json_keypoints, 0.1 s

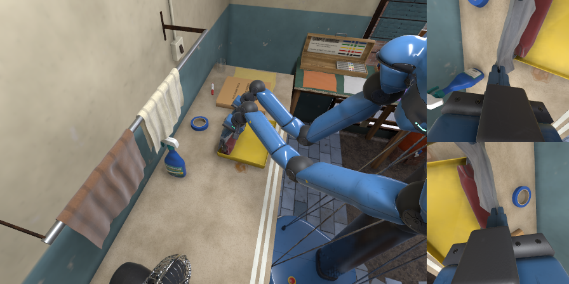R 596 -372 1024, 47 6 -88, 88 -13 46, 3. L 607 -238 1026, 46 -9 -88, -88 6 -47, 4. Base. Camera 456 525 1845, 18 -64 -75, -97 -25 -1
{"right": {"points": [538.8, -378.4, 1129.8, 585.6, -370.2, 1019.0, 605.9, -373.2, 1029.8]}, "left": {"points": [550.9, -227.1, 1131.8, 595.9, -237.5, 1020.4, 617.2, -238.9, 1031.8]}, "base": [0.0, 0.0, 0.000]}

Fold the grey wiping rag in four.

{"right": {"points": [538.8, -378.4, 1129.9, 587.0, -370.5, 1019.8, 604.5, -373.1, 1029.1]}, "left": {"points": [550.9, -227.1, 1132.0, 596.1, -237.4, 1020.6, 617.2, -238.8, 1031.9]}, "base": [0.0, -2.9, 0.000]}
